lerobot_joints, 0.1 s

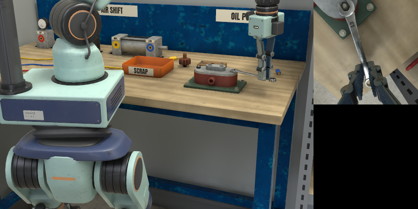R joints 52 40 -16 88 14 52 59, 287 -505 77, 3 -3 -100, 74 -67 4, 12. Torso joints 357. Camera -1048 -367 487, 92 14 -36, 14 -99 -2
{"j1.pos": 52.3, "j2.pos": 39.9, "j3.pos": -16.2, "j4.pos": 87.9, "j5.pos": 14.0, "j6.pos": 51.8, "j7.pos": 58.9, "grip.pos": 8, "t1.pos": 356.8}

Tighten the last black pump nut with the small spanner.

{"j1.pos": 50.3, "j2.pos": 37.6, "j3.pos": -19.1, "j4.pos": 92.8, "j5.pos": 15.2, "j6.pos": 51.7, "j7.pos": 66.9, "grip.pos": 0, "t1.pos": 356.8}
